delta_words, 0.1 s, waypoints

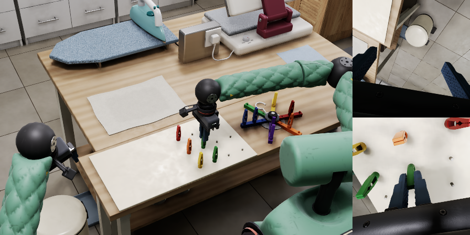R 134 1148 1242, 0 100 0, -48 0 88, 11. L -298 919 846, 0 91 41, -77 26 -58, 110. Base. Camera 1214, 2 65 76, 100 -3 0

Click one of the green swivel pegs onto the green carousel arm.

R right 22 up 76 away 22 cw 12 close 11 L right 0 tipaway 0 B500500500
